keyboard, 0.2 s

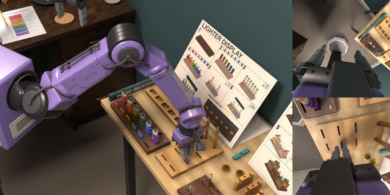R 135 1164 944, -1 100 0, 86 1 51, 14. L -275 901 1372, 0 100 0, 86 0 -51, 94. Base. Camera 1225, 0 69 72, 100 0 0

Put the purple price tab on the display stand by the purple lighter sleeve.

R> f10 w1
